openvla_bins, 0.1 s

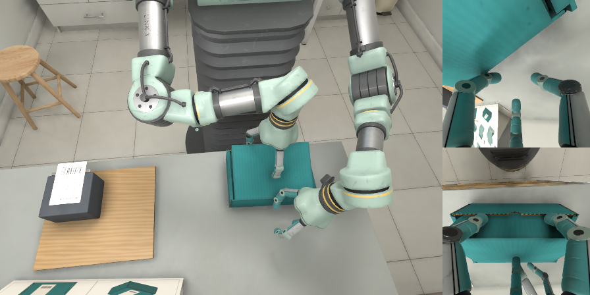R 137 17 670, 0 53 85, 89 38 -24, 109, tips 0 -61 146, 53 30 147, -57 32 145. L 162 185 621, -42 49 76, 90 31 30, 58, tips 0 37 146, 32 -19 147, -32 -19 147. Base. Camera 697, 1 -46 -89

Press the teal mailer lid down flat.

128 127 129 128 128 128 207 128 126 128 130 129 128 127 128 128 128 128 128 128 128 128 112 128 128 128 128 128 128 128 128 128 128 128 128
